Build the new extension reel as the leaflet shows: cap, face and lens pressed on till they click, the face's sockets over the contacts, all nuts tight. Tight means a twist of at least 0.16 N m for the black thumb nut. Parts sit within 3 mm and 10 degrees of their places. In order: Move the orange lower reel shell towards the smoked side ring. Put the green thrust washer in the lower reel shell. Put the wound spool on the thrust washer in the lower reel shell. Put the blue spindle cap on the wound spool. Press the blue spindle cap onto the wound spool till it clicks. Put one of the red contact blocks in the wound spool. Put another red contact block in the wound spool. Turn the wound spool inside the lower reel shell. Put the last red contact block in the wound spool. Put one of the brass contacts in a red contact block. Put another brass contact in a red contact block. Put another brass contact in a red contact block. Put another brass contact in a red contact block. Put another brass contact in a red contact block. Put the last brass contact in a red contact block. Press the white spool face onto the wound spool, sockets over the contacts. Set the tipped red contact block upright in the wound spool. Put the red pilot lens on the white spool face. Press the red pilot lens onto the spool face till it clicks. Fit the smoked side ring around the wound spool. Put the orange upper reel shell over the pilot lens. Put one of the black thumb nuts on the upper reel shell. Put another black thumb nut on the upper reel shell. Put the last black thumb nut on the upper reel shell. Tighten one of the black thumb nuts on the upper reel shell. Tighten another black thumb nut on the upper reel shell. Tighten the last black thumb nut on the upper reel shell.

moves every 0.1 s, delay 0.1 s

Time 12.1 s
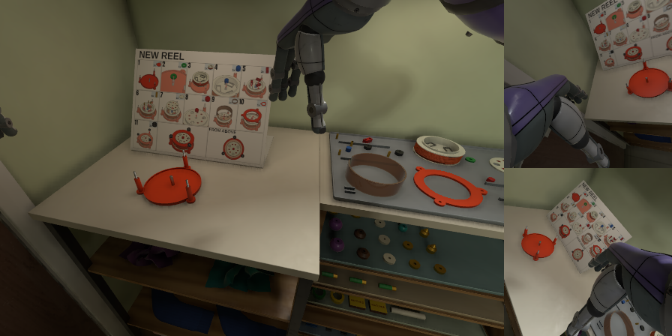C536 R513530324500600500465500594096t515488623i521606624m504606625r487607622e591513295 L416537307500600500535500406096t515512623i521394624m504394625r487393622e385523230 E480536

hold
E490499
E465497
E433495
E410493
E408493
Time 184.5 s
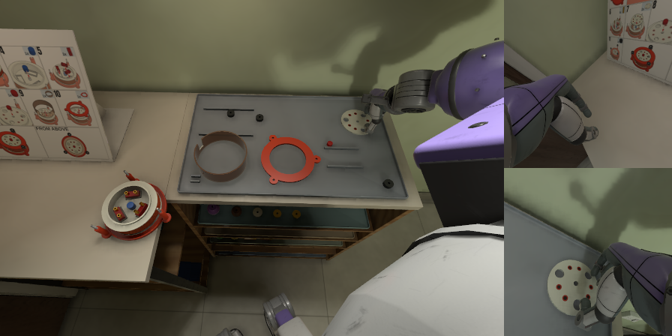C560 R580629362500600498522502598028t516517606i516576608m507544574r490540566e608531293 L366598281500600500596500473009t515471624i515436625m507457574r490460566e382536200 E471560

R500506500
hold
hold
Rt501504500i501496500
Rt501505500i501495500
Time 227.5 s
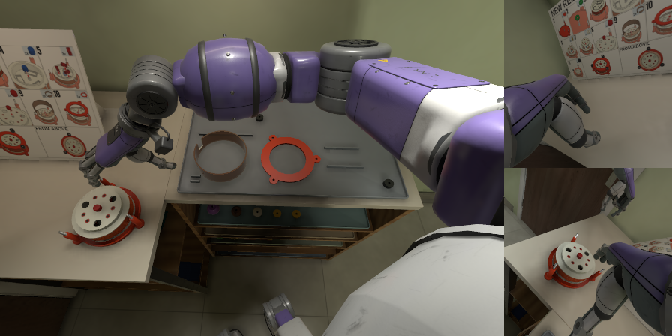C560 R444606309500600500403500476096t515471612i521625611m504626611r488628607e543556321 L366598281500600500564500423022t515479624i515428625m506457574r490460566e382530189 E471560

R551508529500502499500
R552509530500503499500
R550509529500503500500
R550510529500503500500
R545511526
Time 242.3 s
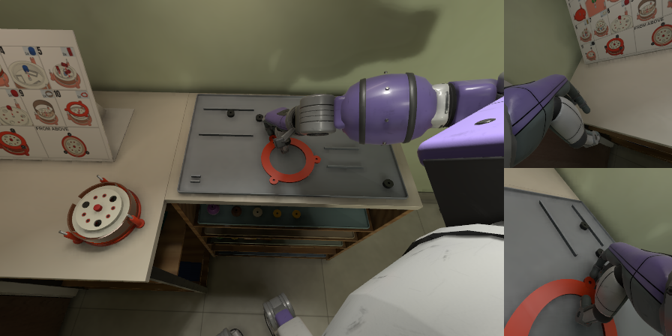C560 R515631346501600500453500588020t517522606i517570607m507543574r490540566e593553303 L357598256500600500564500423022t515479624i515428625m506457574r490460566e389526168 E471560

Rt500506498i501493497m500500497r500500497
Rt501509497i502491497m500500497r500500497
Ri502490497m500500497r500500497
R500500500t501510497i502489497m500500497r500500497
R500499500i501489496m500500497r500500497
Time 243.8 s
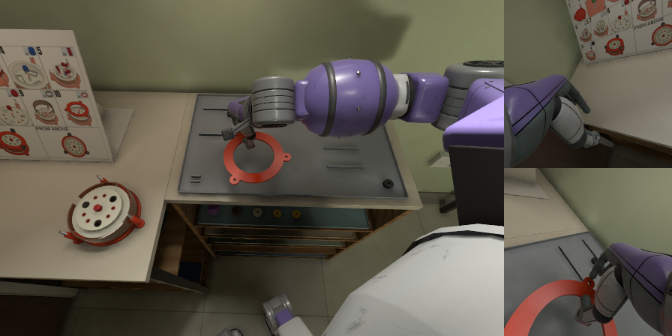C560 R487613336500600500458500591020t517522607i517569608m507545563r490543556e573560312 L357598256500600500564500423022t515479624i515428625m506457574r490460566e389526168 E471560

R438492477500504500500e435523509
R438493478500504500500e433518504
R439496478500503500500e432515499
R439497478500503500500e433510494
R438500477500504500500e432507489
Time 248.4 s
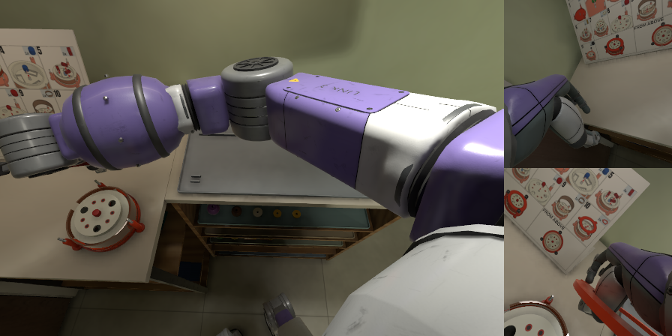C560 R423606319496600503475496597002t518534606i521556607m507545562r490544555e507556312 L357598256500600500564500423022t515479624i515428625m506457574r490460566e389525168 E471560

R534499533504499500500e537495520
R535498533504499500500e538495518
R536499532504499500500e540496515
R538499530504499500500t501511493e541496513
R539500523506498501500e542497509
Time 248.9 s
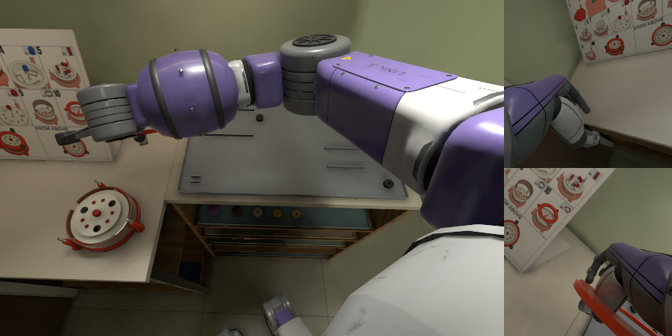C560 R441605336495599510473489596002t518534606i521556607m507545562r490544555e527553320 L357598256500600500564500423022t515479624i515428625m506457574r490460566e389525167 E471560

R540501517509497501500e543499507
R540502511511497501500e541500504
R540502507512497501500e541500501
R541501506512497501500e542499498
R541502506512497501500e541499496
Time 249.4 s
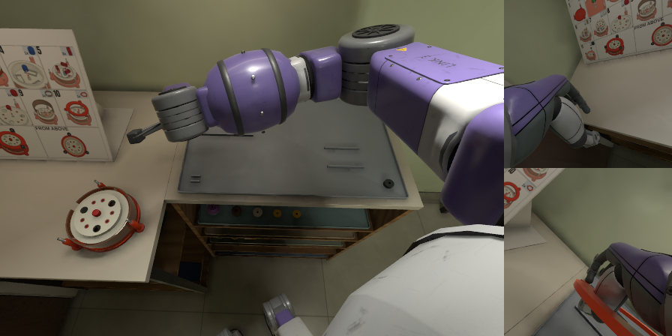C560 R461605344492596527469472591002t519534606i521556607m507545562r490544555e549553322 L357598256500600500564500423022t515479624i515428625m506457574r490460566e389525168 E471560

R541504506512497501500e541499494
R541502506512497501500e541498492
R541502505512497501500e541496490
R542503505512497501500e540496488
R540503506513497502500e538495487
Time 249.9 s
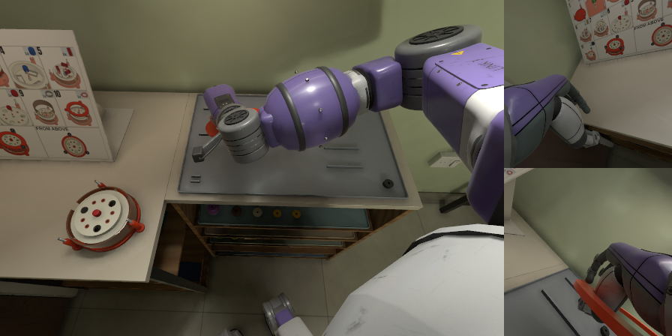C560 R482606348488588546464453581002t519534606i521556607m507545562r490544555e570552318 L357598256500600500564500423022t515479624i515428625m506457574r490460566e389526168 E471560

R538503505513497502500e535496486
R533504503512497501500t501512493i499490495e528498486
R529506501511497501500e523499487
R528510498512497501500e518502488
R526514495512497502500e513505489
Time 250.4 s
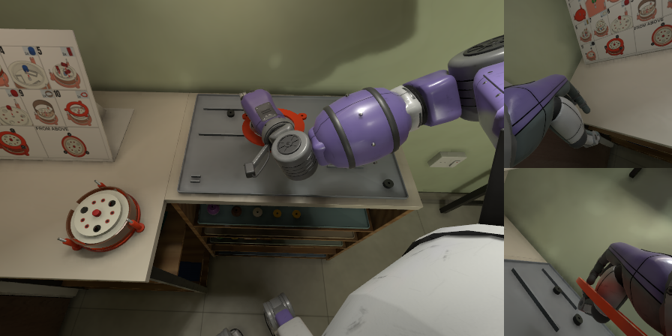C560 R500608350483575563462436566001t519534606i519555606m507545562r490544555e584551311 L357598256500600500564500423022t515479624i515428625m506457574r490460566e389526168 E471560

R519517495509497501500
R512518497506498501500
R504519499
R501518499
R500512500
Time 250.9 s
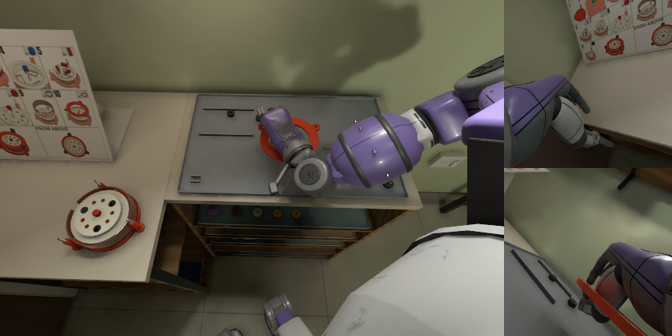C560 R506616348479567571461428557001t519534606i519555606m507545562r490544555e584555308 L357598256500600500564500423022t515479624i515428625m506457574r490460566e389526168 E471560

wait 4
R500500500
hold
hold
R500502501
R500504501
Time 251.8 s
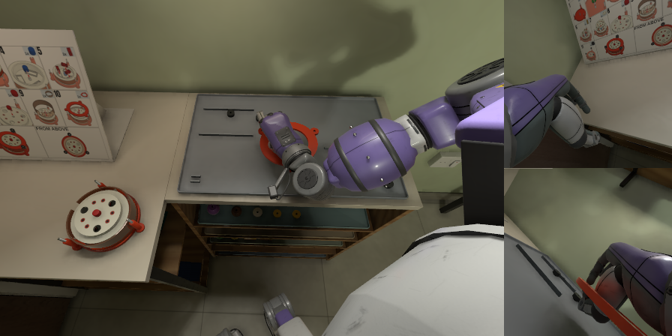C560 R506619349479567571461428557001t519534606i519555606m507545562r490544555e584556308 L357598256500600500564500423022t515479624i515428625m506457574r490460566e389526168 E471560

R500505500
R500506499
R500506499
R500506500
R500505500
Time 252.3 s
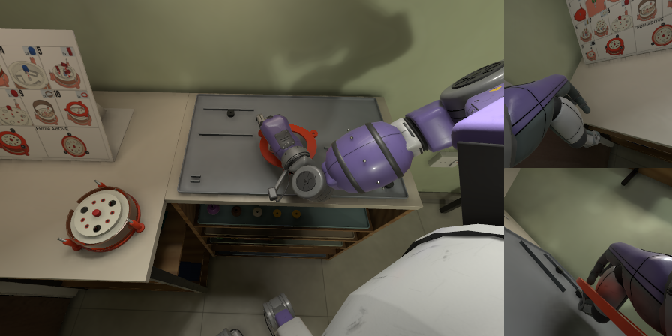C560 R506621349479567571461428557001t519534606i519555606m507545562r490544555e583558308 L357598256500600500564500423022t515479624i515428625m506457574r490460566e389526168 E471560

R500504500
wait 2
Rt500511493i501493497
Rt500505497i501497499
Rt500499500i500499500
Ri500501500
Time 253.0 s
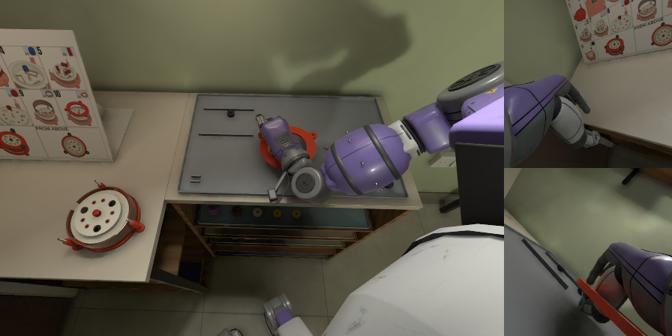C560 R506623349479567571461428557002t519534606i519556606m507545562r490544555e582558308 L357598256500600500564500423022t515479624i515428625m506457574r490460566e389526168 E471560

Rt500498500i500502500
Rt500498499i500503500
Rt500496500i500504500
Rt498491500i498512501m500499505r500498504
Rt498491501i498511501m500499506r500499505
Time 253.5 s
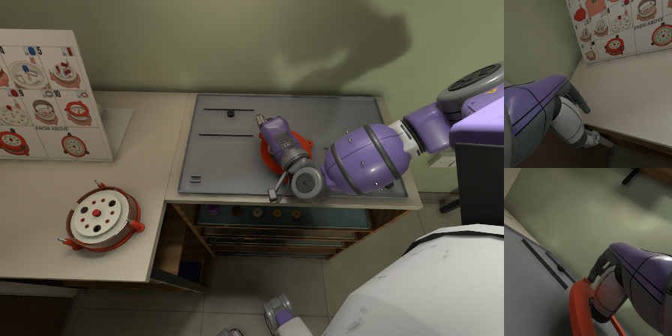C560 R506622349479567571461428557009t519529607i519560606m507545563r490544555e582558308 L357598256500600500564500423022t515479624i515428625m506457574r490460566e389526168 E471560

Rt498496499m500500506r500499505
R500500500i500502500m500500506r500499505
Rm500499505r500499505
Rm500499504r500499504
Rt499499500
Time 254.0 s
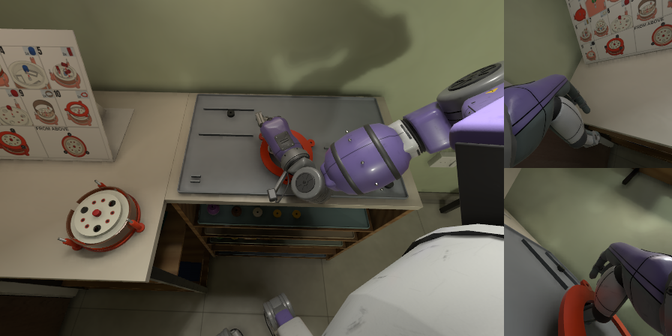C560 R506622349479567571461428557018t517524606i517570607m507544573r490541564e582558308 L357598256500600500564500423022t515479624i515428625m506457574r490460566e389526168 E471560

Rr500499501
hold
hold
R499501501494497497500
R498501502488495494500e508482505
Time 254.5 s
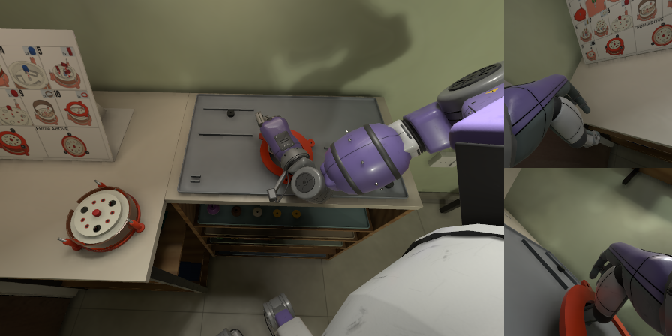C560 R506622349479568570461428558018t517523606i517570607m507544574r490540566e583557308 L357598256500600500564500423022t515479624i515428625m506457574r490460566e389526168 E471560

R498501503485493492500
R498501502485493492500
R498501502485493493500t500501500
R498501501485493493500
R498502502485493492500
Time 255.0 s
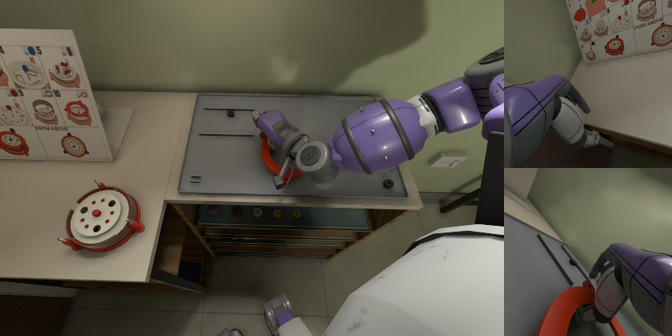C560 R505624349483586549445451568019t516523606i517570607m507544574r490540566e587547310 L357598256500600500564500423022t515479624i515428625m506457574r490460566e389525168 E471560

R498502501484493492500
R498502501485493493500e499482507
R498501501485493493500t501500500
R498502501485493493500
R498502500484493492500
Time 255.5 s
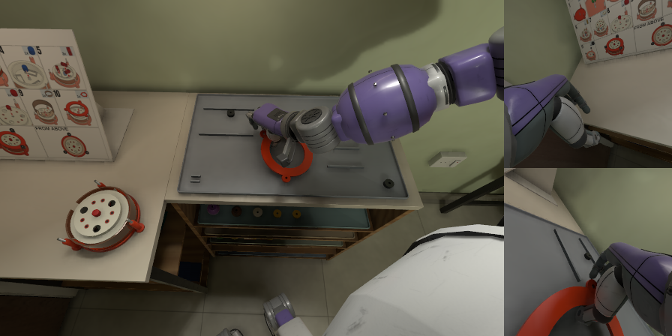C560 R505625348491597522432477569018t517523606i517570607m507544574r490540566e586539313 L357598256500600500564500423022t515479624i515428625m506457574r490460566e389525167 E471560

R498502500484493492500
R498501500485494493500
R499500500491496495500t499500500
Rm499500501
hold
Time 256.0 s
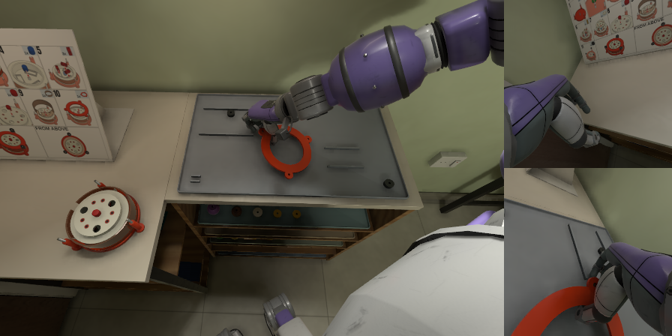C560 R504626347500600501424500565019t517523606i517570607m507544574r490540566e581531318 L357598256500600500564500423022t515479624i515428625m506457574r490460566e389525167 E471560

R501501500499500500500
hold
hold
Rm501500500
Rt498509502
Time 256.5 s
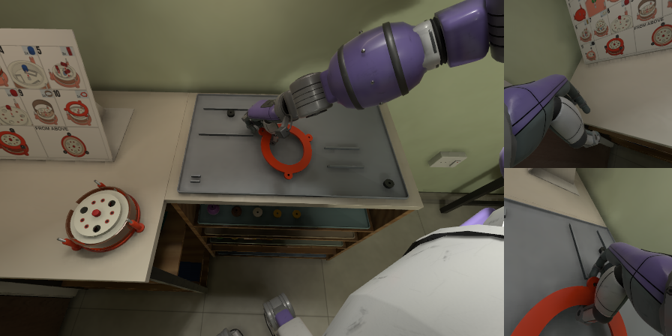C560 R505626347500600500424500565018t517523606i517570607m506544575r490540566e580531318 L357598256500600500564500423022t515479624i515428625m506457574r490460566e389525167 E471560

Rt498512501
Rt499513500
Rt501514499
Rt500509500
Rt500506500
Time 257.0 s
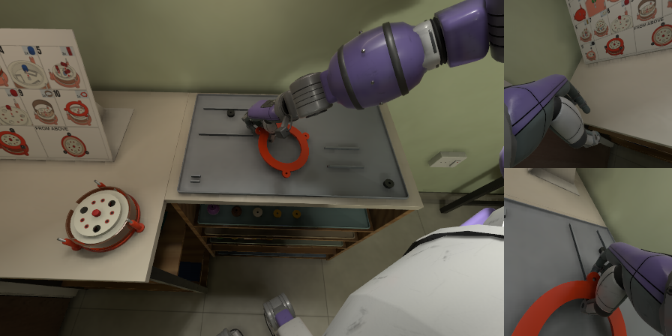C560 R505626347500600500424500565005t515537608i517570607m506545575r490540566e580531318 L357598256500600500564500423022t515479624i515428625m506457574r490460566e389525167 E471560

Rt498501502
Rt497496504
Rt496492505
Rt495490506
Rt495491505
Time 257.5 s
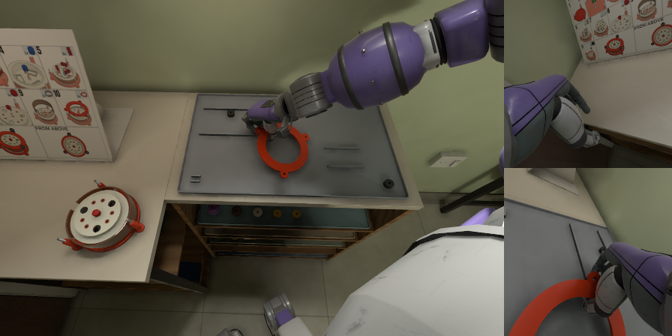C560 R505626347500600500424500565010t512532615i517570607m507544575r490540566e580531318 L357598256500600500564500423022t515479624i515428625m506457574r490460566e389525167 E471560

Rt497496504
Rt499501502
Rt500504500
Rt500501500
Rt494495502
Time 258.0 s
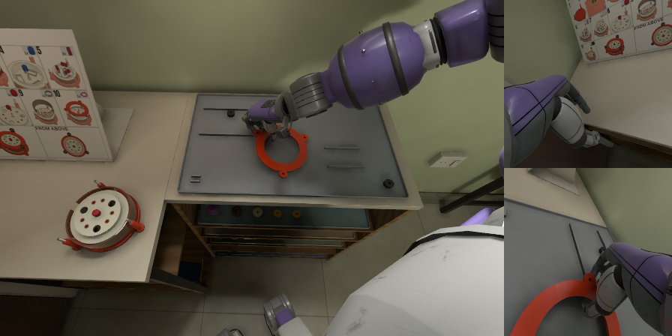C560 R505626347500600500424500565015t508527619i517570607m507544575r490540566e580531318 L357598256500600500564500423022t515479624i515428625m506457574r490460566e389525167 E471560

Rt489483501
Rt491486501
Rt497491501
Rt501498501
Rt502499501
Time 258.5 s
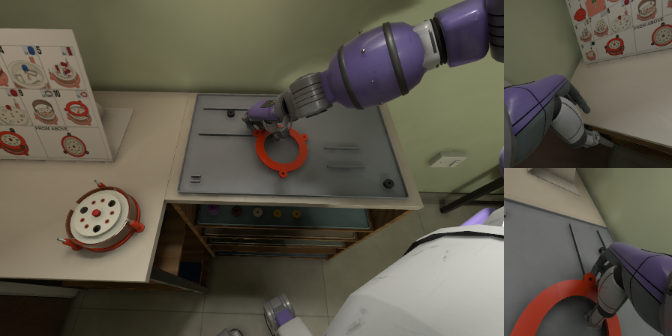C560 R505626347500600500424500565030t500512622i517570607m507544575r490540566e580531318 L357598256500600500564500423022t515479624i515428625m506457574r490460566e389525167 E471560

Rt501498501
Rt500498501
Rt499498501
Rt497495500
Rt497494499
Rt497493499
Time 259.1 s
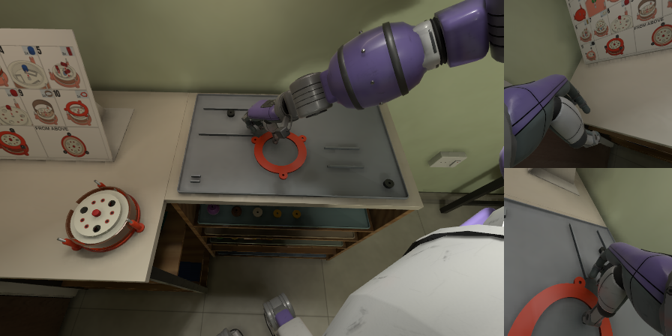C560 R505626347500600500424500565035t498507623i517570607m507544575r490540566e580531318 L357598256500600500564500423022t515479624i515428625m506457574r490460566e389525167 E471560

Rt498494499
R500498500t508499500i498509500
R500492500t516507495e505500497
R500485500t518514487e509498495
R500476500t511512492i500499500m500500499e511494494
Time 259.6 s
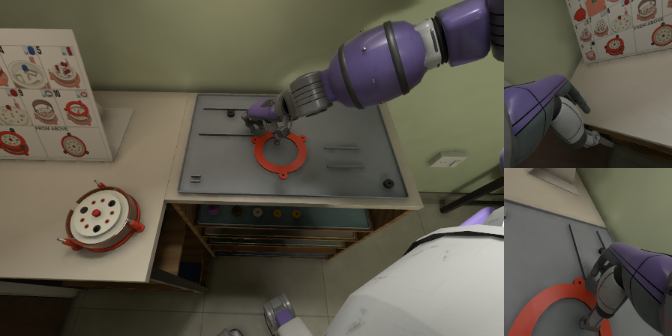C560 R505624348500600500424500565039t509507620i516578607m507544575r490540566e582531317 L357598256500600500564500423022t515479624i515428625m506457574r490460566e389525167 E471560

R499472500t504508503i501494499m500500497r500500498e512492493
R499480500t501498501i500501500m499500500r500500501
Rt500500493i500502500r500500501
Rt499502495i500498499m500500499r500500499
R500500500t499498497i500501501m501500500r500501500
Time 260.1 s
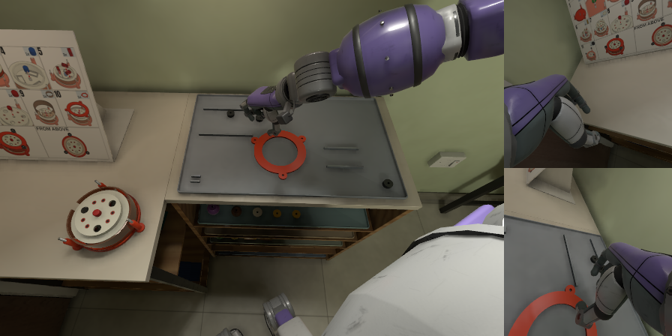C560 R504616348500600500424500565030t516516612i516577607m506544574r490540566e585529316 L357598256500600500564500423022t515479624i515428625m506457574r490460566e389526168 E471560

Rt499499499i500500501r500500501
Rt501499496i500503501m500500501r500500501e504507497
Re506513495
Re508516493
Rt500500499e507515493
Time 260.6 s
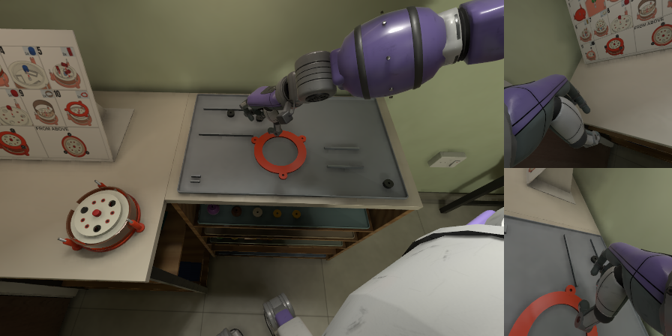C560 R504616347500600500424500565031t516515608i516578608m506544574r490540566e587533314 L357598256500600500564500423022t515479624i515428625m506457574r490460566e389525168 E471560

Re506515493
Re504514494
Re505514493
Re504514493
Re504514493
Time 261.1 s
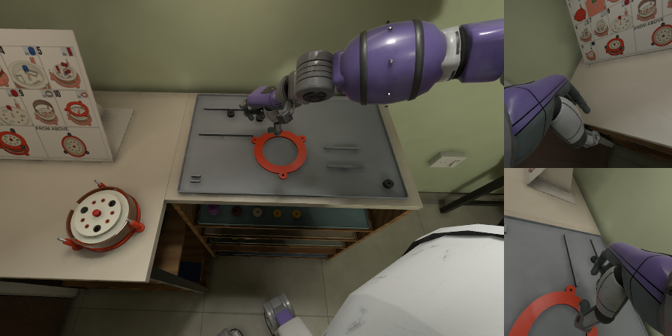C560 R504616348500600500424500565031t516515607i516578608m506544574r490540566e590540311 L357598256500600500564500423022t515479624i515428625m506457574r490460566e389525168 E471560

hold
hold
hold
hold
R505493500500493500500
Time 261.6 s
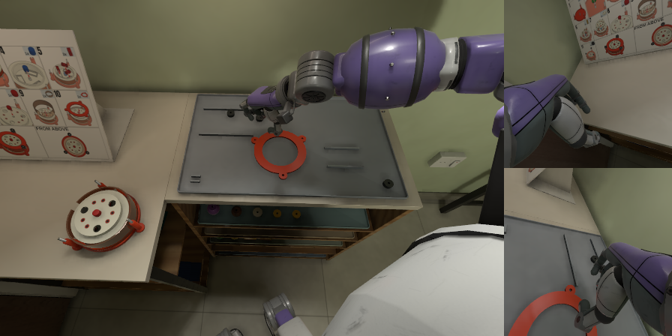C560 R504616348500600500424500565031t516515607i516578608m506544574r490540566e590542310 L357598256500600500564500423022t515479624i515428625m506457574r490460566e389526168 E471560

R511486500500485500500
R517487500500478500500
R519494499500475500500
R520498500500474500500
R520498500500473500500
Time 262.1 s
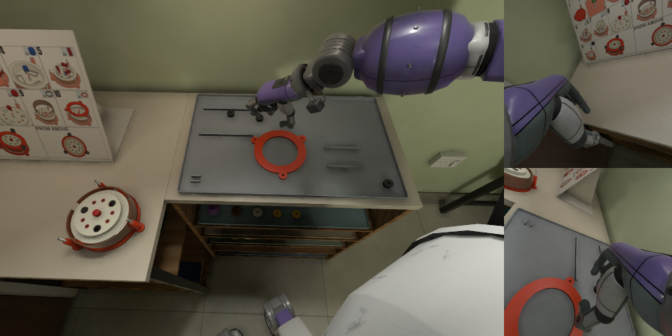C560 R512612347501600500406501533031t516515607i516578608m506544574r490540566e595536307 L357598256500600500564500423022t515479624i515428625m506457574r490460566e389526168 E471560

R521499500500472501500
R520500499500472501500
R520500500500472500500
R519501499500472500500
R519501499500472501500
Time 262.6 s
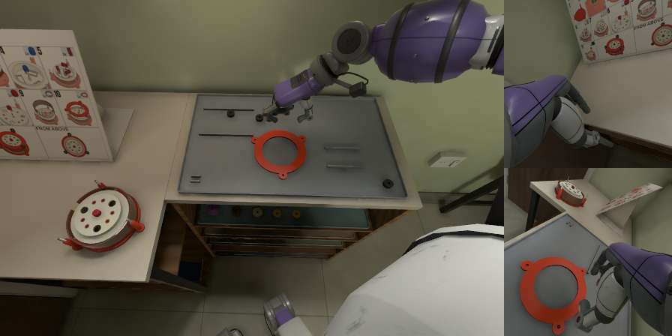C560 R523612347500600501401500486031t516515607i516578608m506544574r490540566e596537306 L357598256500600500564500423022t515479624i515428625m506457574r490460566e389526168 E471560

R519502499500473500500
R518503500500473500500
R515507500500475500500
R510517500500485499500
R507526500500494499500
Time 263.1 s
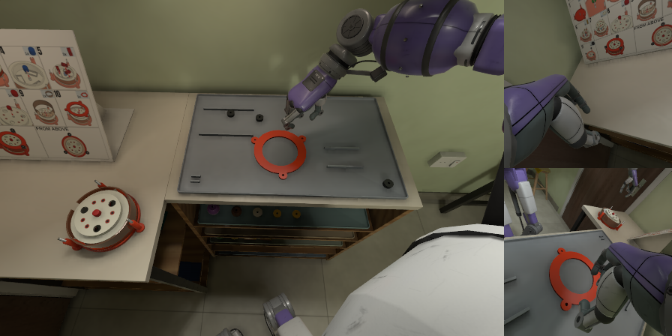C560 R531615347498600501415499447031t516515607i516578608m506544574r490540566e591540309 L357598256500600500564500423022t515479624i515428625m506457574r490460566e389526168 E471560

R504521500
hold
hold
R500500500
R500502500
R500510500
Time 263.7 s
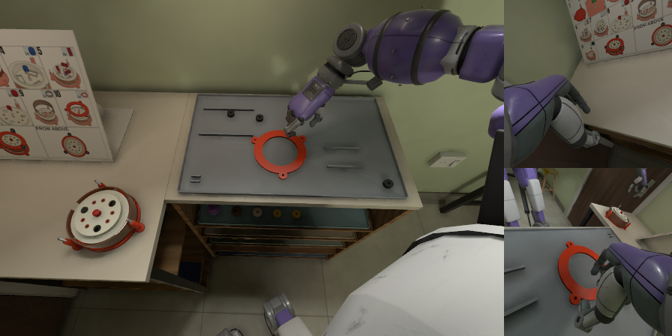C560 R532620347499600501416500446031t516515607i516578608m506544574r490540566e590543310 L357598256500600500564500423022t515479624i515428625m506457574r490460566e389526168 E471560

R500518500500500499500
R499520500
R500518501e493505504
R500515501
R500511500
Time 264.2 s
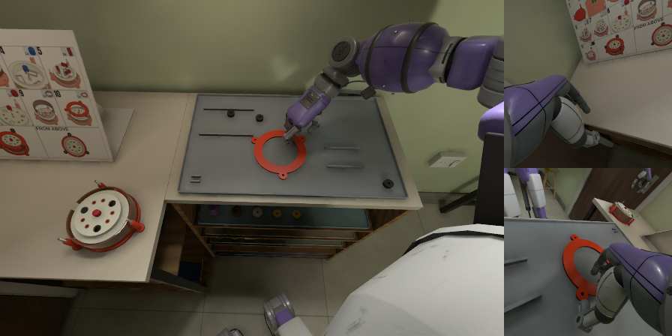C560 R532628347500600500416500446031t516515607i516578608m506544574r490540566e587546311 L357598256500600500564500423022t515479624i515428625m506457574r490460566e389526168 E471560

R500506500
hold
hold
hold
Rt500505499i500495500
hold
